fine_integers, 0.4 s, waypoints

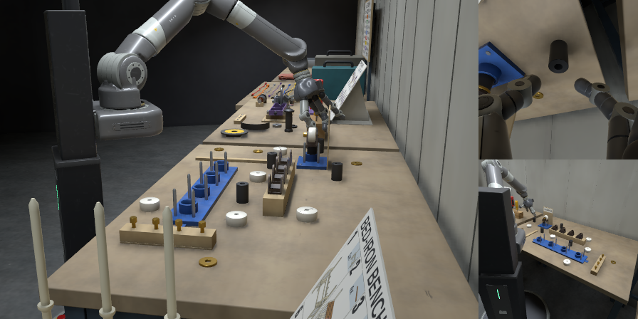R 725 -70 94, 18 -36 -91, 89 45 0, 44, tips 0 -35 176, 30 122 159, 0 32 178, -30 122 159. Base. Camera -207 -1558 443, 37 89 -26, 92 -39 -1
72497,-7023,9379,14541,23561,-3075,4438,0,-3526,17606,3034,12219,15927,0,3242,17793,-3034,12220,15927,0,0,0

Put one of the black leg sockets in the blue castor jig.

72614,-7074,5084,14511,23569,-3106,3584,0,-3026,17606,3034,12519,15728,0,2792,17793,-3034,12520,15727,25,0,4
